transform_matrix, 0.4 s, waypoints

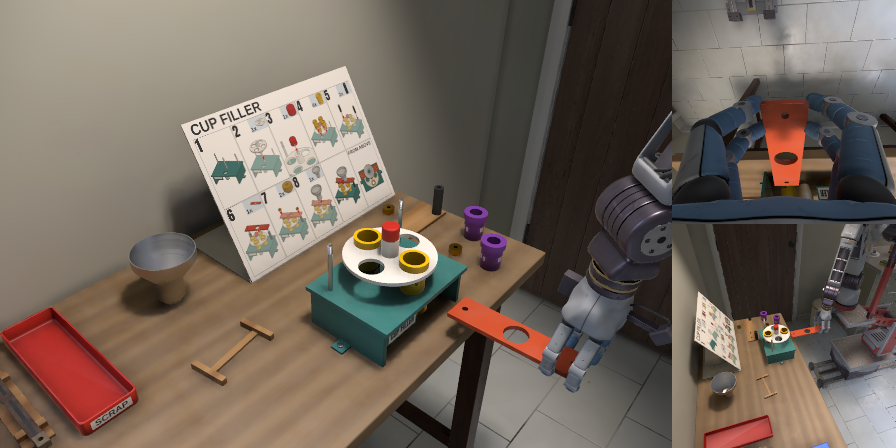R 591 197 55, 11 -1 -99, 2 100 -1, 45, tips 18 -30 146, 18 31 146, -18 32 146, -18 -30 146. Base. Camera 445 837 657, 57 -61 -55, -74 -68 -1
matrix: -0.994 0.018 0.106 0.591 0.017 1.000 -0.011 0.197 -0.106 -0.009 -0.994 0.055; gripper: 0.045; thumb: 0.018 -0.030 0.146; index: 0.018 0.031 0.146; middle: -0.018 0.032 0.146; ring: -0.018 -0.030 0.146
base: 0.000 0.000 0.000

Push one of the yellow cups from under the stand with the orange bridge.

matrix: -0.994 -0.008 0.106 0.590 -0.009 1.000 -0.008 0.197 -0.106 -0.009 -0.994 0.025; gripper: 0.030; thumb: 0.018 -0.003 0.137; index: 0.019 -0.007 0.131; middle: -0.017 -0.007 0.130; ring: -0.017 0.008 0.130
